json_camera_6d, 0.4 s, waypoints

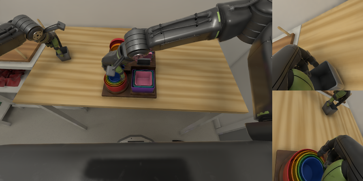R -96 -69 519, -1 50 87, -84 -47 26, 44, tips 15 6 124, 15 87 126, 6 44 74, -10 40 66, -21 39 60. L -408 -220 640, 0 47 88, 36 82 -44, 37, tips 15 -10 125, 15 -81 126, 6 -44 73, -10 -41 65, -21 -39 58. Base. Head -1 61. Camera 508, 0 -49 -87
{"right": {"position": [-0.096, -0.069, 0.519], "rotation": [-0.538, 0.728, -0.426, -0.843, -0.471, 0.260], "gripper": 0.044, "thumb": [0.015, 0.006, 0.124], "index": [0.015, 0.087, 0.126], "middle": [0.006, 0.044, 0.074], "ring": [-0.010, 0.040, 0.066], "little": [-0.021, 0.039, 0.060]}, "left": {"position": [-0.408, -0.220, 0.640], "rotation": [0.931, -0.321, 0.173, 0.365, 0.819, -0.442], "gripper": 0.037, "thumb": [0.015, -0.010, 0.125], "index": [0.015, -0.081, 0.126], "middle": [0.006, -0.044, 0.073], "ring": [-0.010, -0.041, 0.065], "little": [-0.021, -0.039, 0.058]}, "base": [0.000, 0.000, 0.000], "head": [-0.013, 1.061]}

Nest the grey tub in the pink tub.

{"right": {"position": [-0.076, -0.081, 0.499], "rotation": [-0.538, 0.728, -0.426, -0.843, -0.471, 0.260], "gripper": 0.044, "thumb": [0.015, 0.006, 0.125], "index": [0.014, 0.087, 0.126], "middle": [0.006, 0.044, 0.074], "ring": [-0.010, 0.040, 0.066], "little": [-0.021, 0.039, 0.059]}, "left": {"position": [-0.388, -0.226, 0.613], "rotation": [0.961, -0.246, 0.129, 0.278, 0.844, -0.460], "gripper": 0.021, "thumb": [0.016, -0.029, 0.123], "index": [0.017, -0.063, 0.123], "middle": [0.006, -0.044, 0.069], "ring": [-0.010, -0.041, 0.060], "little": [-0.020, -0.039, 0.054]}, "base": [0.000, 0.000, 0.000], "head": [-0.011, 1.060]}
